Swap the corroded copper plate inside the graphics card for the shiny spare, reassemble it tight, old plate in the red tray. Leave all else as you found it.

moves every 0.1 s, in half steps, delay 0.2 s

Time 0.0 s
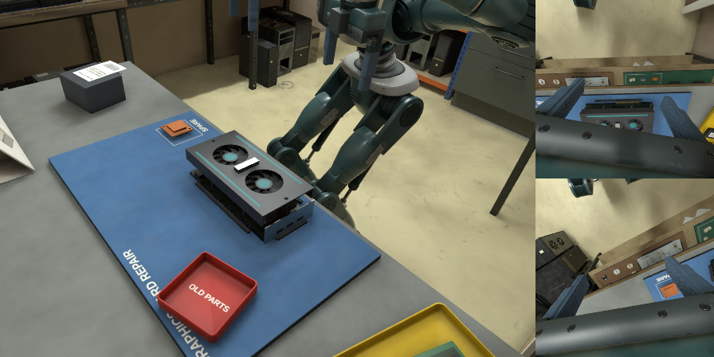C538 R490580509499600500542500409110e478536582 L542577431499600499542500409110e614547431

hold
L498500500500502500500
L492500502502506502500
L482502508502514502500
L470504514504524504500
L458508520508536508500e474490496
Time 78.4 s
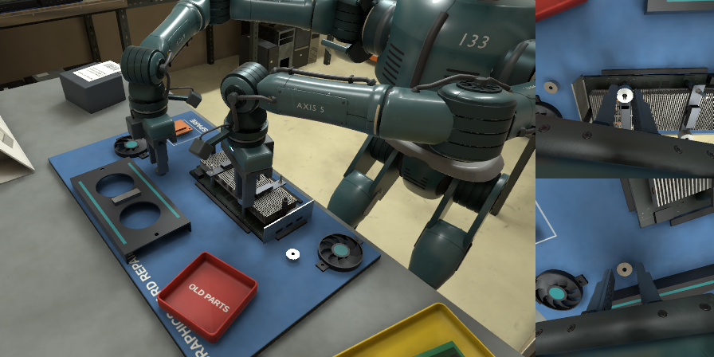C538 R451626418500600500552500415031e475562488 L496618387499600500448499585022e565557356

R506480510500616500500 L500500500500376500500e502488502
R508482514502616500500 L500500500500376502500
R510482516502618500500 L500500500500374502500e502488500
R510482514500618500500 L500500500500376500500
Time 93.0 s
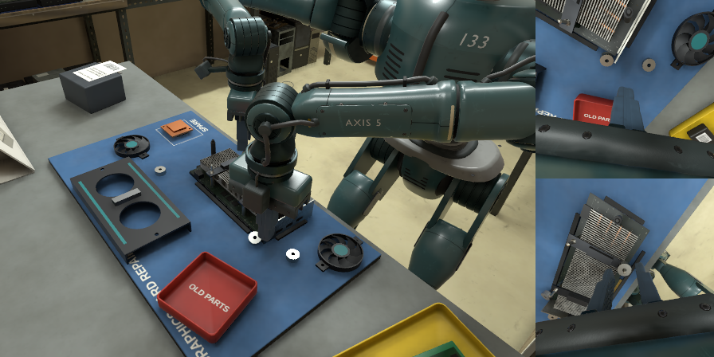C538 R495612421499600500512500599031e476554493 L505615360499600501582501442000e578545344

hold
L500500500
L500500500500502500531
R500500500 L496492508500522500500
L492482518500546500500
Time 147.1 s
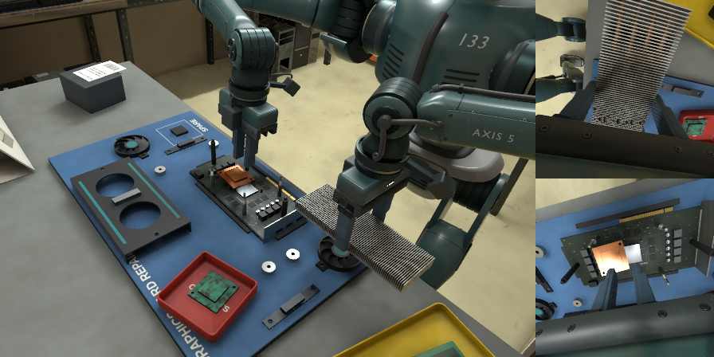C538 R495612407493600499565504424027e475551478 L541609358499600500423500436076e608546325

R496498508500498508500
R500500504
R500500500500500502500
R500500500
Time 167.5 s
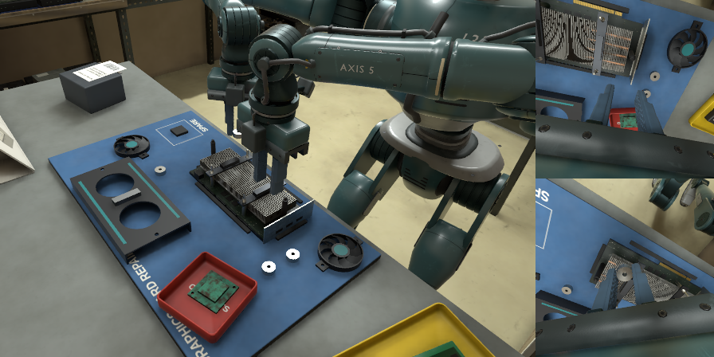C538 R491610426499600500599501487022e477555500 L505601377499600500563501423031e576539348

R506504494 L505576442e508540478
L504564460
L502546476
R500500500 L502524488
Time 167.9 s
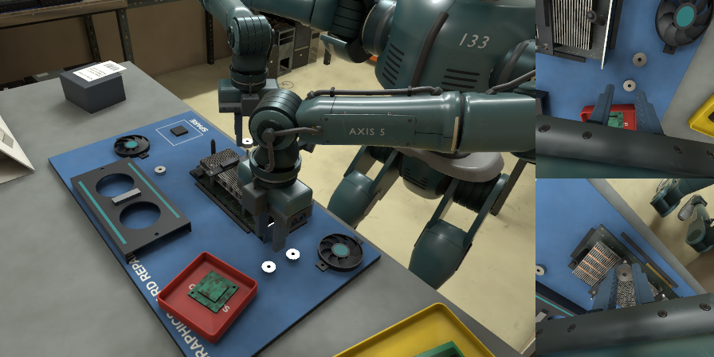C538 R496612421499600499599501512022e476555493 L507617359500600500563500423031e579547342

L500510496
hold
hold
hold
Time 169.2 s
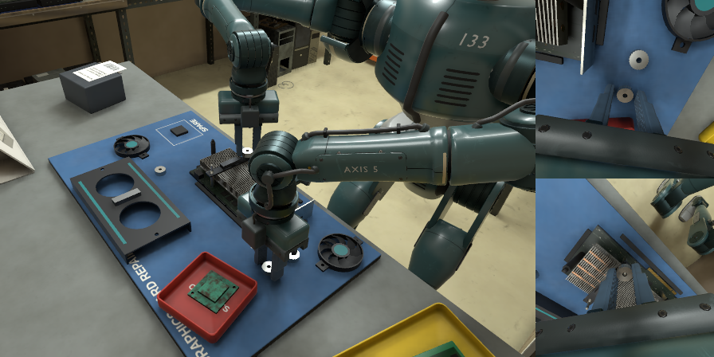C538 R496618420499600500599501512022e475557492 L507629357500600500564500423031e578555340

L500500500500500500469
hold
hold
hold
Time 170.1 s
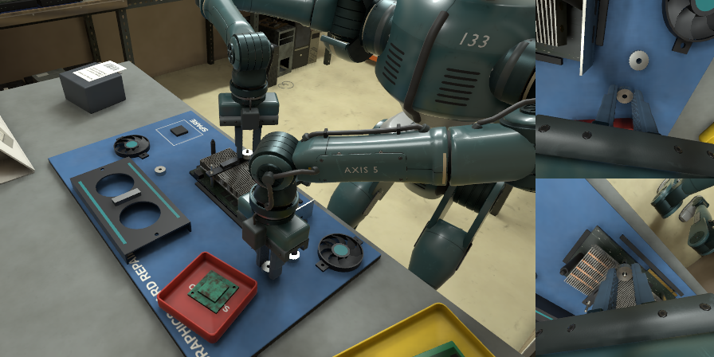C538 R496618420499600500599501512021e475557492 L507629357500600500564500423022e578555340

R500504500500618502500 L494474502500452500500e498476508
R500504500500618502500 L488468508500428500500
R500504500500618500500 L478460516500414500500
R500504498500620500500 L470458524498406500500
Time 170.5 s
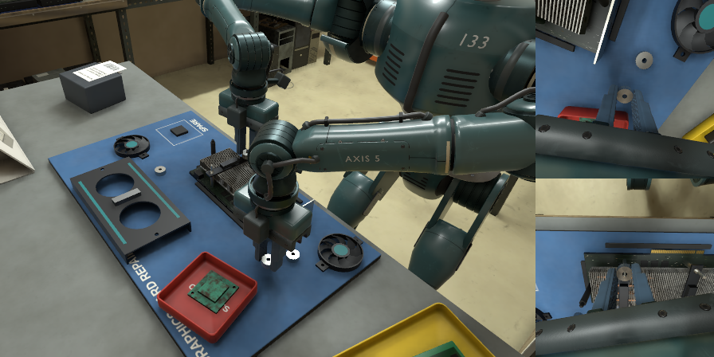C538 R496618420499600500575501433021e476556492 L506623357500600500580500440022e578552341

R500504498500620500500 L464458526498404500500e470476540
R500504498500618500500 L464464528498406502500e472478540
R500504498500618500500 L468470522500406502500e476482536
R500504498500618500500 L478480516500418502500
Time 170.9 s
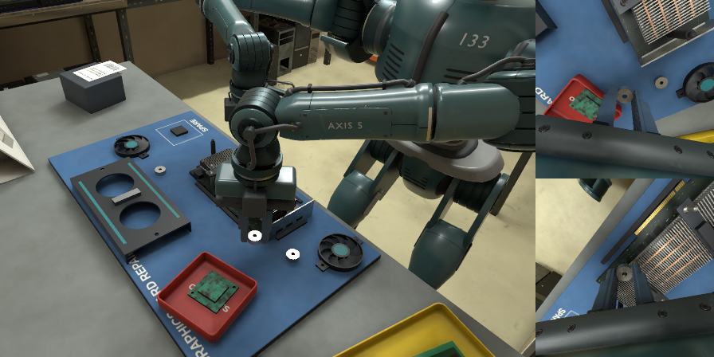C538 R496618421499600500498500400021e475556492 L500615362500600500600500504022e573547347

R500504498500618500500e500496500 L486486510500436500500
R500504498500620502500 L494494504500464500500
R500504498500620502500
R500504498500618500500e500498500 L500502498500498500500
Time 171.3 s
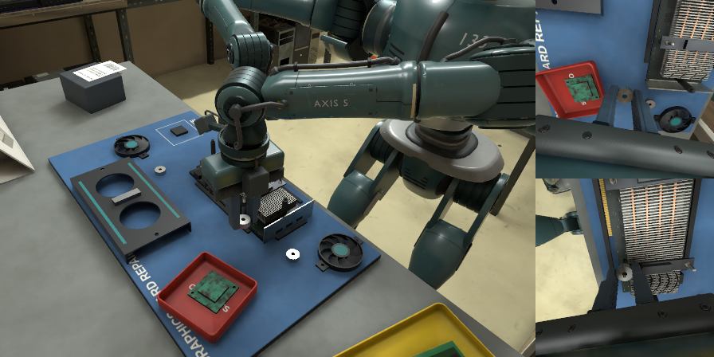C538 R496619421500600500424500435021e476556492 L496610366500600500584500555022e569545354

R500504498500618500500
R500504498500620500500
R500504498500620502500e500496498
R498504498500618502500
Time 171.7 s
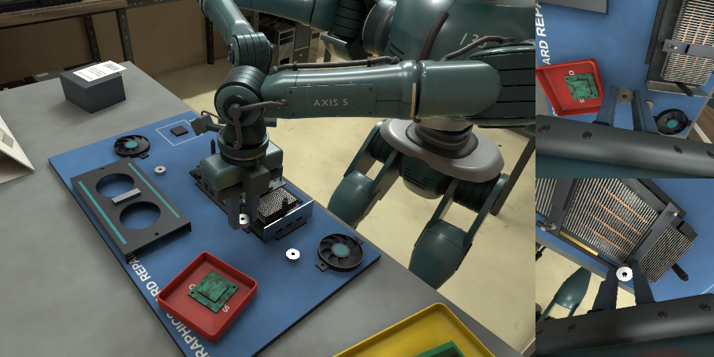C538 R496619421500600500401500515021e476555492 L496611365500600500582500557022e569544354

R498504498500618502500
R498504498500618502500
R498504498500620502500e500498498
R498504498500620502500
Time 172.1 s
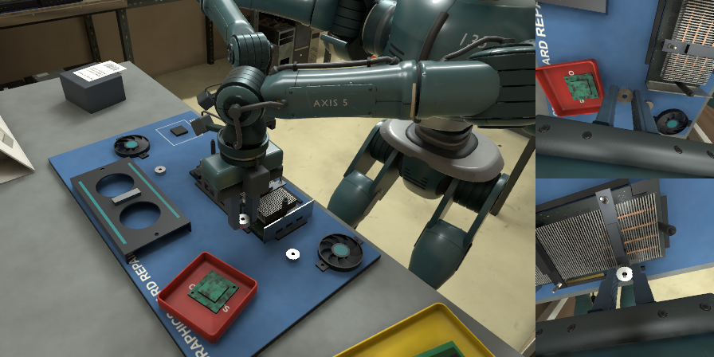C538 R496619421500600500446500584021e476555492 L496611366500600500583500556022e569545354

R498504498500610502500
R498504498500570500500
R498504498500528500510e500496498
R498504498500506500505
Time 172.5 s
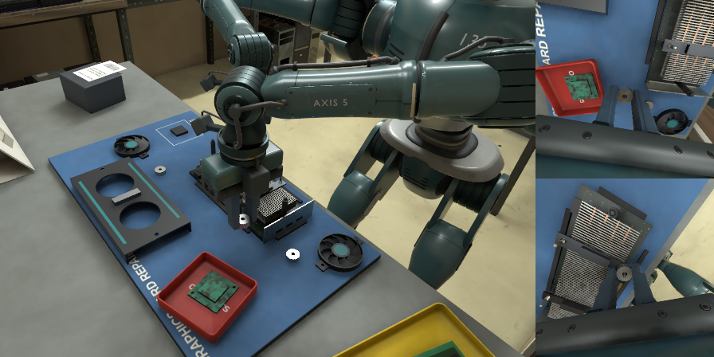C538 R496619421499600500516500599021e476555492 L496611366500600500583500556022e569544354

hold
hold
R500498500500492500508
R500494500500450500500
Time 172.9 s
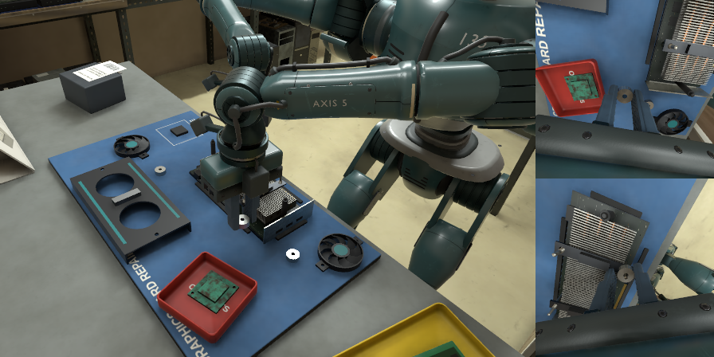C538 R496619420500600500528500596026e476554491 L495611365500600500583500556022e569544354

R500490500500406500500
R500490500500382500500e500498502
R500492500500378498500e502492498
R500494500500378498500
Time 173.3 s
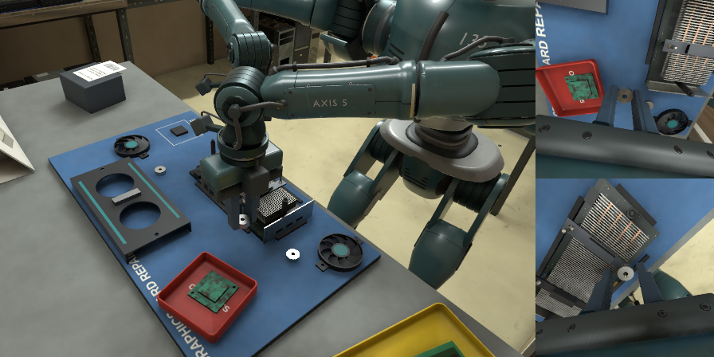C538 R496618420499600500493500600034e476555491 L496611365500600500583500556022e569544354

R500498500500376500500
R502500502500376500500
R500500500500376500500e500502498
R500500500500376498500
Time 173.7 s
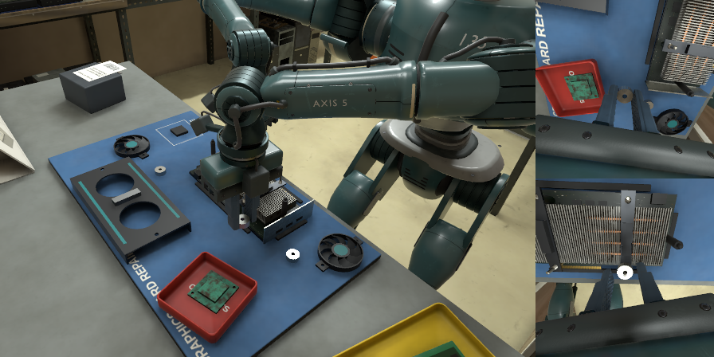C538 R496617420499600500418499557034e476554492 L496611365500600500583500556022e569545354

R500500500500378498500
R500500500500378498500e500500500
R500500500500376500500
R500500500500376500500
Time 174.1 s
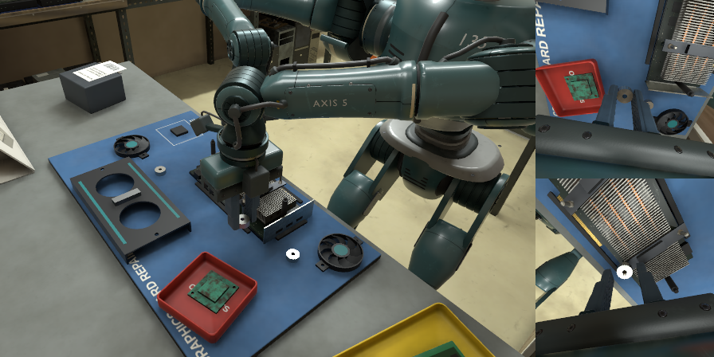C538 R496617420500600500408500461034e476555492 L496611365500600500583500556022e569545354

R500502500500376498500
R500500500500376498500e500498502
R500500500500378498500
R500500500500378500500
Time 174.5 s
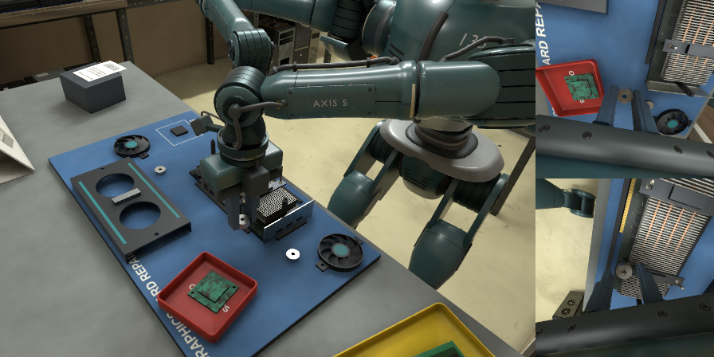C538 R496617420500600500473500404034e475556491 L496611365500600500583500556022e569545354

R500500500500378500500
R500504500500376498500e500502498
R500508500500378498500
R500510500500378498500
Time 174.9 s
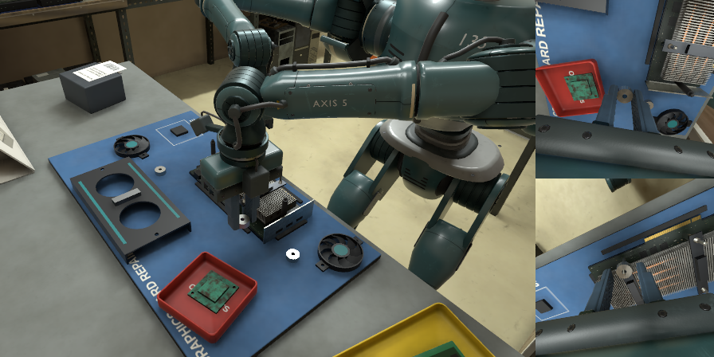C538 R496617420499600500549501413034e475557492 L496611365500600500583500556022e569545354

R500510500500386500466e500500498
R500504500500426500500e500500498
R500500500500470500500
hold
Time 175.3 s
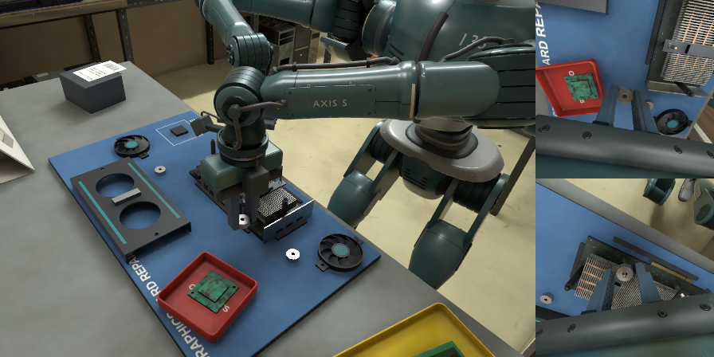C538 R496619420499600500599501489027e475557491 L496611365500600500583500556022e569545354

hold
hold
R500500500500550500500
R500500500500600500500
R500500500500622502500e500496500
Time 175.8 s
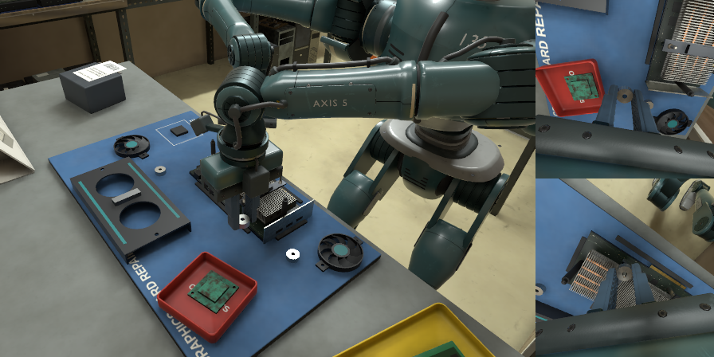C538 R496619420499600501600501495022e475557491 L496611365500600500583500556022e569545354

R500500500500622502500
R500500500500622502500
R500500500500624502500e500496500
R502500500500624502500
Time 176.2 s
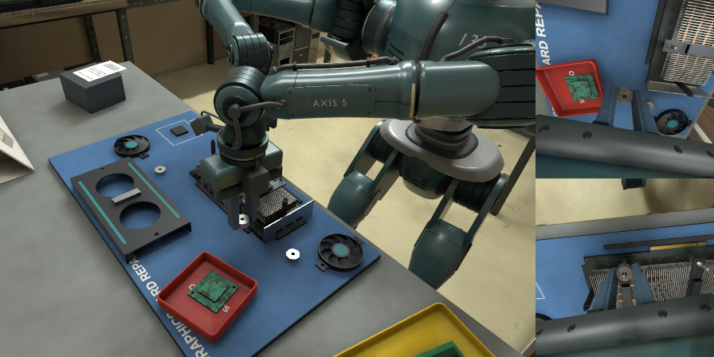C538 R496619420500600500574501433022e475557492 L495611365500600500583500556022e569544354

R502500500500624500500
R502502498500624500500e500492500
R502502498500624500500
R502502498500624500500
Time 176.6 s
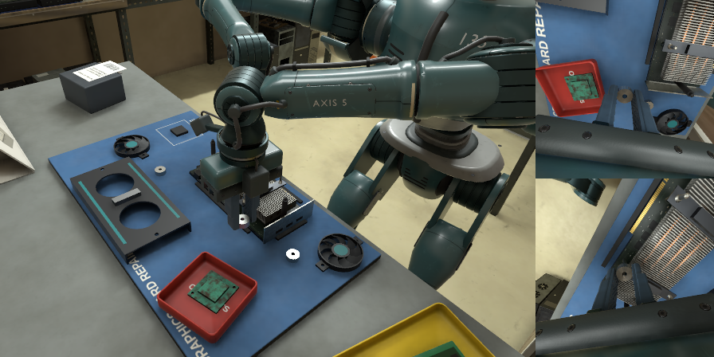C538 R496619421499600500494500400022e475557492 L495611365500600500583500556022e569544354

R502502498500622500500
R500502498500624500500
R500502496500624502500e500496494
R500502496500624502500
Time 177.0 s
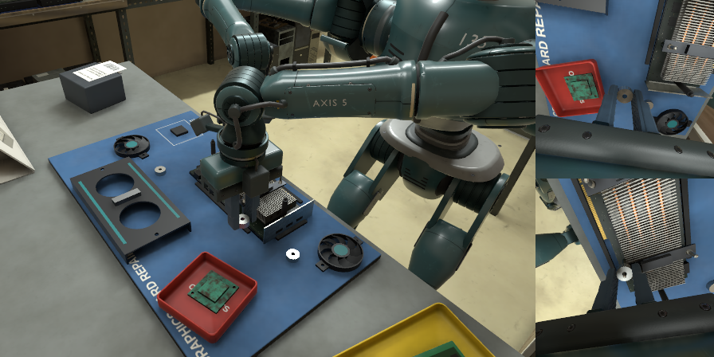C538 R496619421500600500418500443022e475556492 L496611366500600500583500556022e569545354

R500502496500624502500
R498502496500624502500e500496498
R498502496500622502500
R498502496500622502500
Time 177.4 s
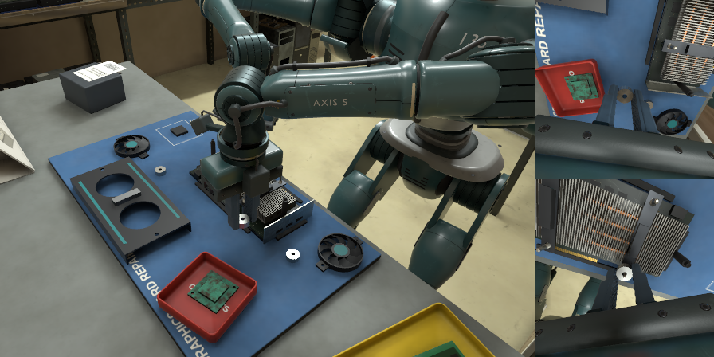C538 R496619421500600501408500539022e475556492 L496611366500600500583500556022e569544354

R498502496500624502500
R498502498500626504500e500496498
R498502498502616502500
R498502498502574502500
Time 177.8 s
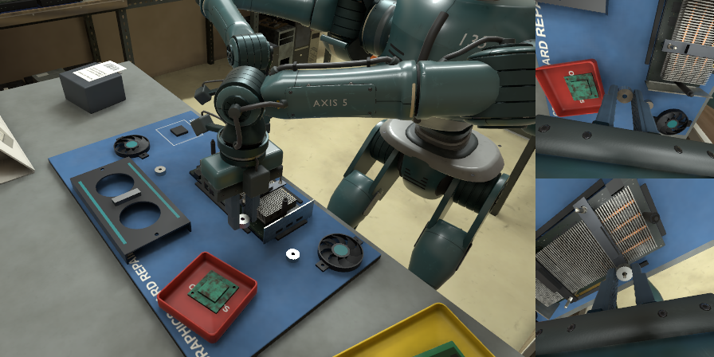C538 R497619421500600500473500596022e476556492 L496611366500600500583500556022e569545354

R498502498500530500510
R498502498500504500505
R498500500
hold
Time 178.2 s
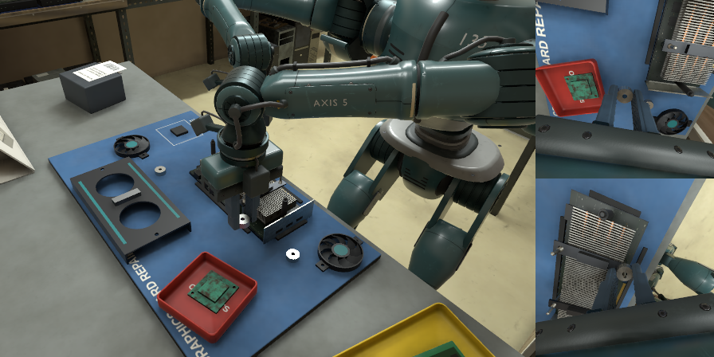C538 R497619420500600500528500596022e476555492 L496611365500600500583500556022e569544354

R500498500500492500507
R500496500500450500500
R500494500500404500500e500496500
R500492500500382500500
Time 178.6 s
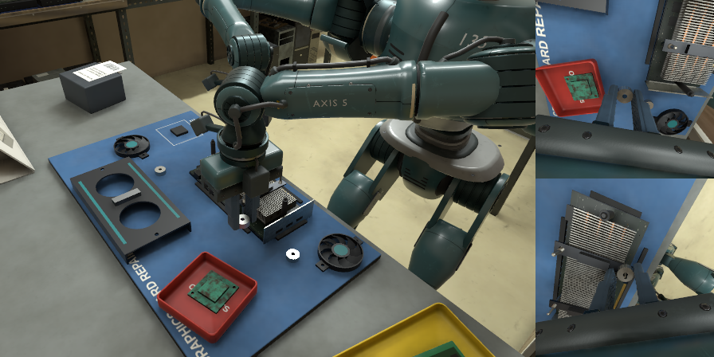C538 R496619420500600500526500597029e476556492 L496611365500600500583500556022e569544354

R500490500500378500500
R500494500500376498500e500500502
R500498500500376498500
R500500500500378500500
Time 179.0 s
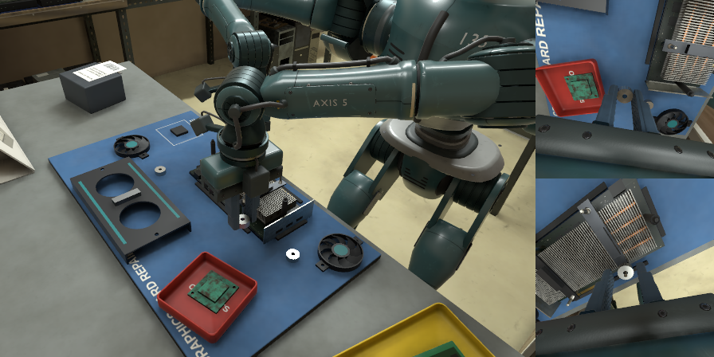C538 R496617420499600500451499587034e475555491 L496611365500600500583500556022e569544354

R500500500500376500500e500500498
R500500500500376498500
R500500500500376498500
R500500500498376498500e500502504
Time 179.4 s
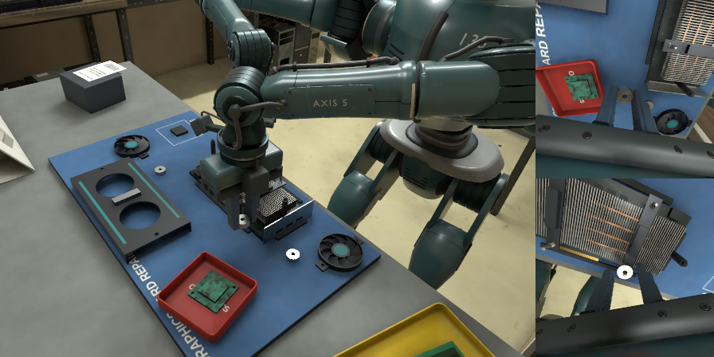C538 R496617420499600501401499516034e475556491 L496611365500600500583500556022e569544354

R500502500500378500500
R500500500500378500500
R500500500500374498500e500500502
R500500500500376498500
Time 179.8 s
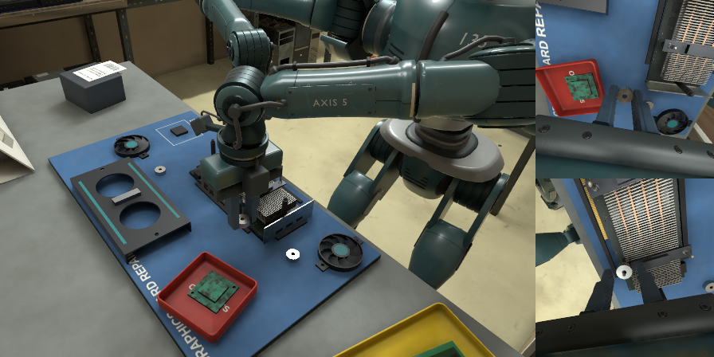C538 R496617420499600500425500433034e475556492 L496611365500600500583500556022e569544354

R500500500500378500500
R500500500500378500500
R500500500500378498500e500498502
R500504500500376498500
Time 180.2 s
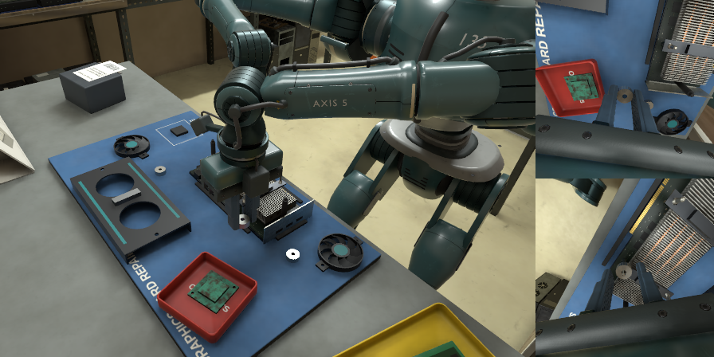C538 R496617420499600500507500400034e475557491 L496611365500600500583500556022e569545354

R500508500500376498500
R500510500500376500500e498504502
R500508500500386500466
R500506500500426500500
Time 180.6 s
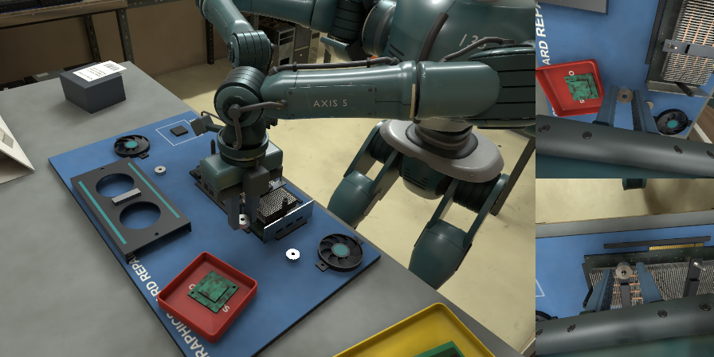C538 R496618420500600500582500443034e475558492 L496611365500600500583500556022e569545354

R500502500500472500500
hold
R500502500500508500500
R500502500500550500500
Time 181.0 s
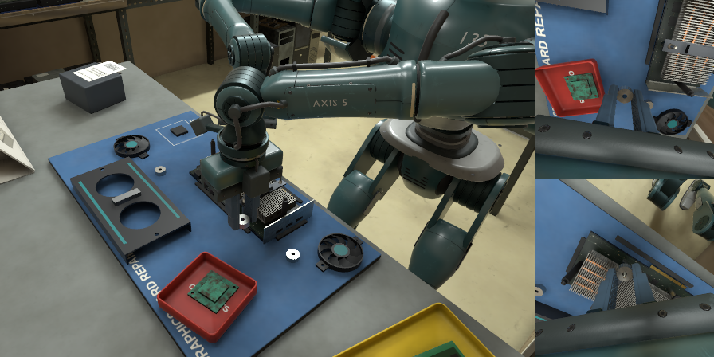C538 R496619420499600500600501495022e475558491 L496611365500600500583500556022e569544354

R500502500500596500500
R500502500500620500500e502496498
R500502500500624502500
R500502500500622502500
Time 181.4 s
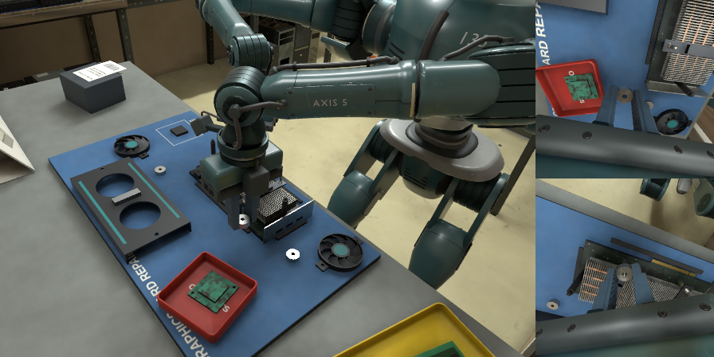C538 R496619420500600500592501461022e475558492 L496611365500600500583500556022e569544354

R500502500500626502500
R502502500500626500500e500496500
R502502500500624500500
R502502498500622500500
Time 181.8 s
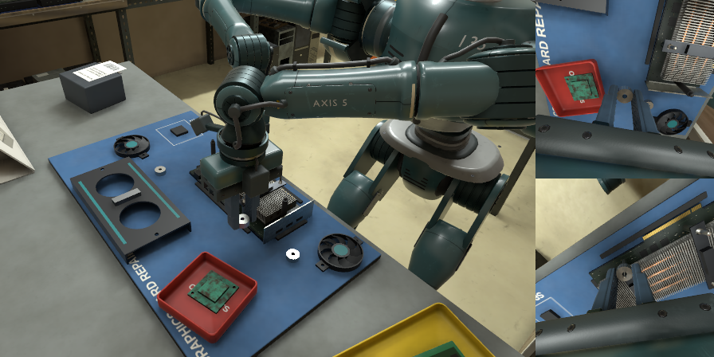C538 R496619420499600500527500404022e475558492 L495611366500600500583500556022e569545354

R502502498500622500500
R502502498500624500500e500496498
R502502498502624502500
R500502496502622502500
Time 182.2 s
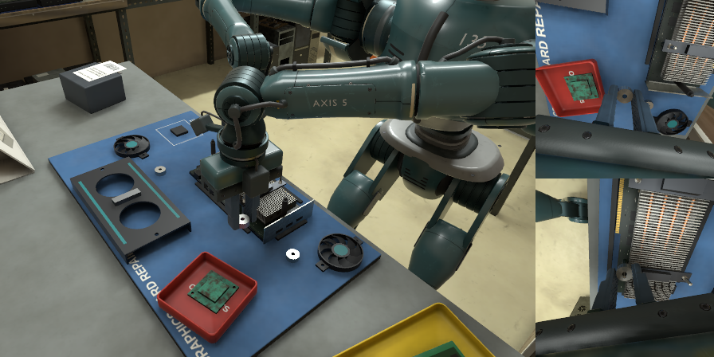C538 R496619421500600500441500419022e475558492 L496611366500600500583500556022e569545354

R500502496500624500500e500494500
R500502496498626500500
R500502496498624502500
R500502496500626502500
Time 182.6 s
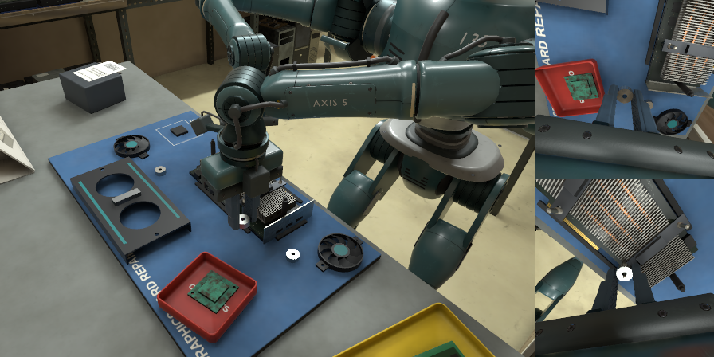C538 R496619421500600501400500495022e475557491 L496611366500600500583500556022e569544354

R498502496500624502500
R498502496500624502500e500496498
R498502498500622504500
R498502498500622504500
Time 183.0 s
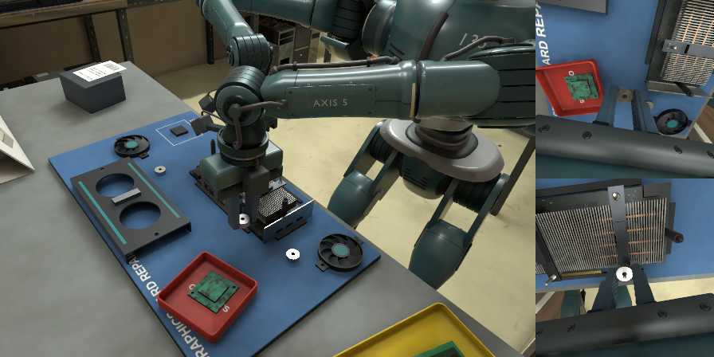C538 R497619421500600501434500576022e475557492 L496611366500600500583500556022e569544354

R498502498500616502500
R498502498500574500500
hold
hold
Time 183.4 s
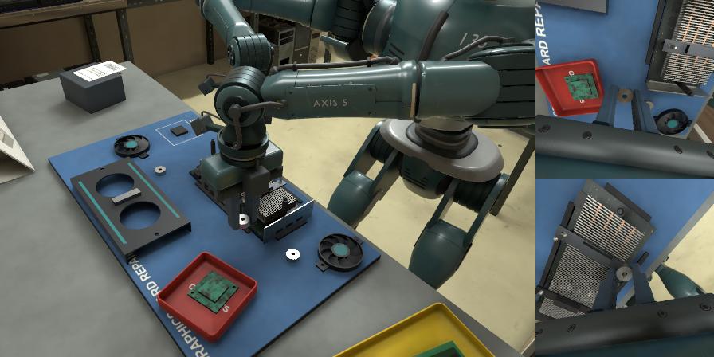C538 R497619420500600500506500600022e475557492 L496611365500600500583500556022e569544354

hold
R498502500500500500510
R498502500502500500505
hold
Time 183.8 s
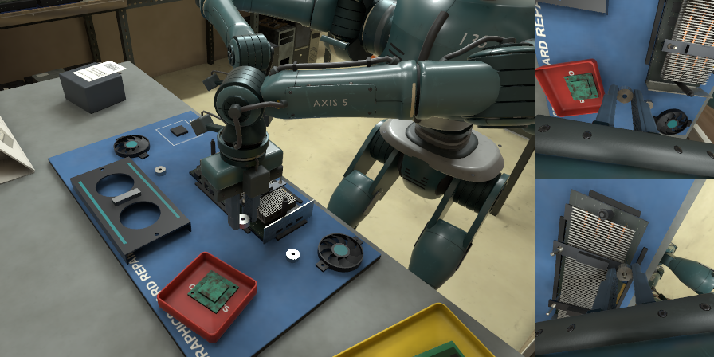C538 R497619420500600500528500596022e475557492 L496611365500600500583500556022e569544354

hold
R500496500500474500507e500492502
R500494498498426500500
R500490498498390500500
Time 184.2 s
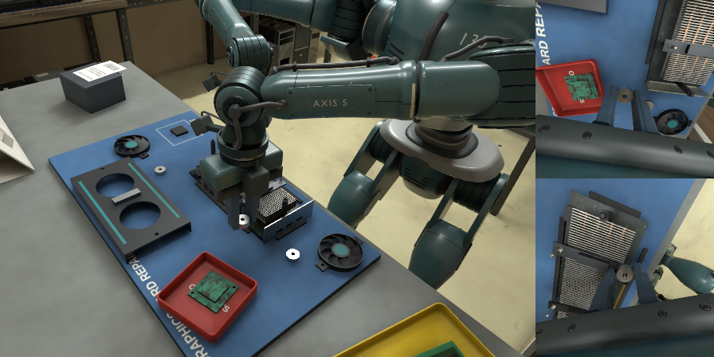C538 R496620420500600501526499596027e475557491 L496611365500600500583500556022e569544354

R500492500500378500500e500498502
R500492500500376500500e500496502
R500496500500376498500e500500502
R500500500500378498500
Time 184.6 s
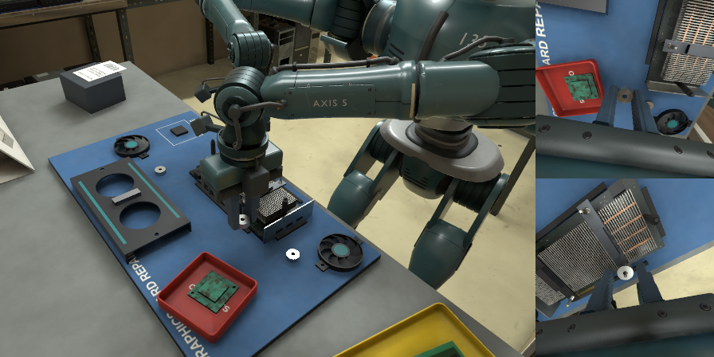C538 R496618420499600500451499587034e475556492 L496611365500600500583500556022e569544354

R500502500500376500500
R500500500500378500500e500498500
R500498500500376498500
R500498500500376498500
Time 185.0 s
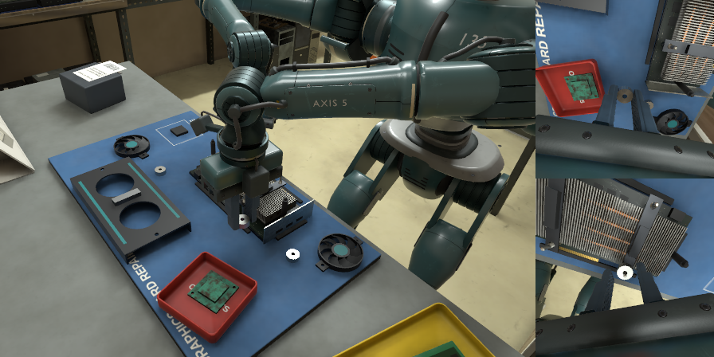C538 R496618420499600500404499527034e475557492 L495611365500600500583500556022e569544354

R500502500500374500500e498502504
R500502500500376500500
R500500500500378498500
R500500500500376498500e500498504
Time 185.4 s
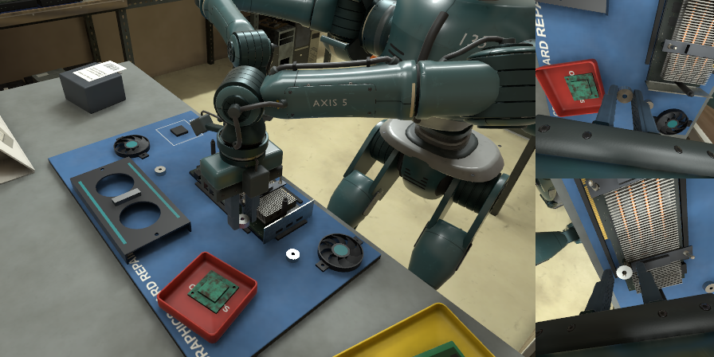C538 R496617420499600500426500433034e475557492 L495610365500600500583500556022e569544354

R500500500500376498500
R500500500500376500500
R500500500500376500500
R500502502500378498500e500502502
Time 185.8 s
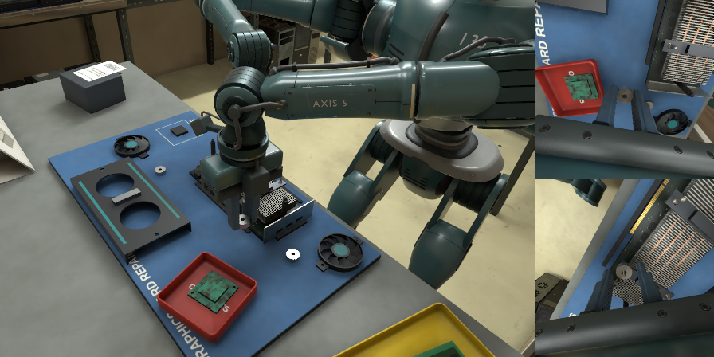C538 R496617420500600500507501400034e475557492 L496611365500600500583500556022e569545354

R500506500500376498500
R500508500500376498500
R500510500500376500500e500502498
R498506500498404500466
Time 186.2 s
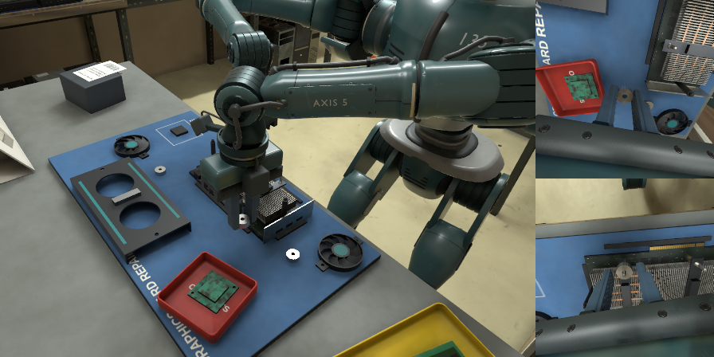C538 R496618420500600500575501434034e475558492 L496611365500600500583500556022e569544354

R500502500500450500500
hold
hold
hold
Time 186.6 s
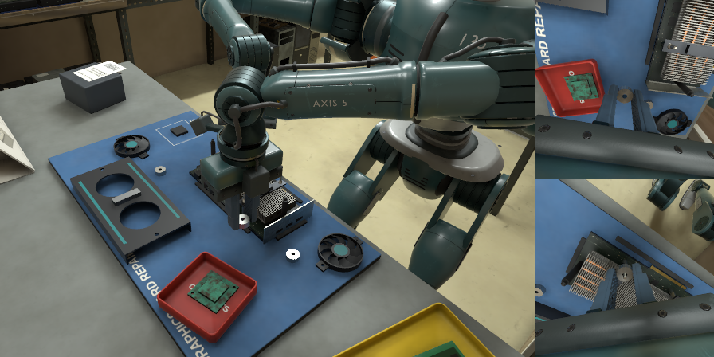C538 R496619420499600500600501495022e475558492 L496611366500600500583500556022e569545354

hold
R500502500500528500500
R500502500500574500500
R500502500500606500500
R500502500500620502500e500496500
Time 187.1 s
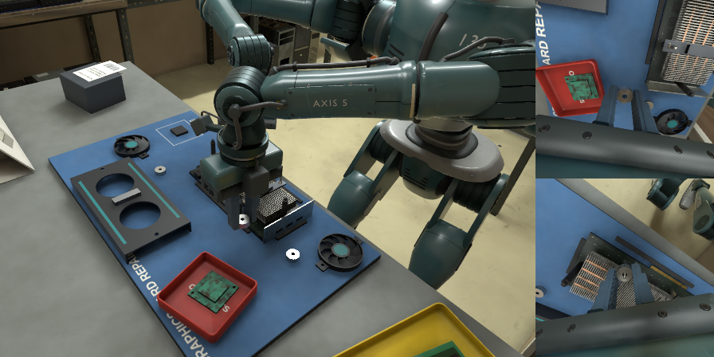C538 R496619420499600501600501493021e475559492 L496611365500600500583500556022e569545354

R500502500500622502500
R500502500500622502500
R500502500500618502500
R500502498500620500500e500496500
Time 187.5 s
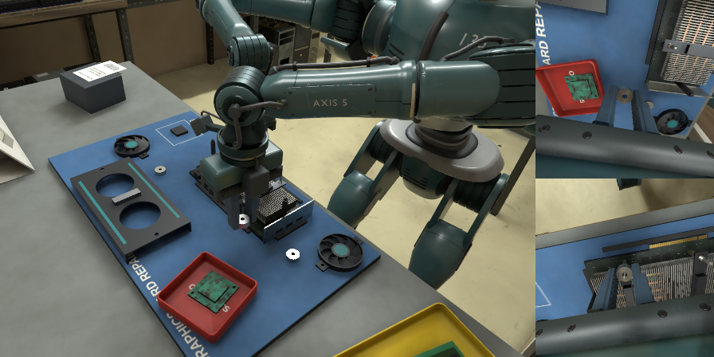C538 R496619420500600500559500419021e475558492 L496611365500600500583500556022e569544354

R500502498500620500500
R500502498502622500500
R500502498502620502500
R500502498500620502500e500496498
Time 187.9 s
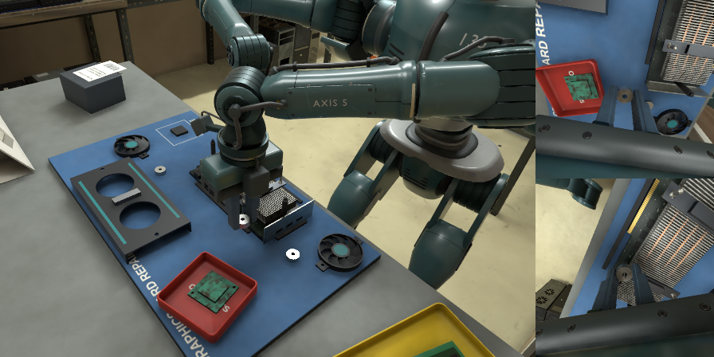C538 R496619421500600500475500403021e475558492 L496611366500600500583500556022e569545354

R500502498500620502500
R500502498500622500500
R500502498500620500500
R500502498500620502500e500496500
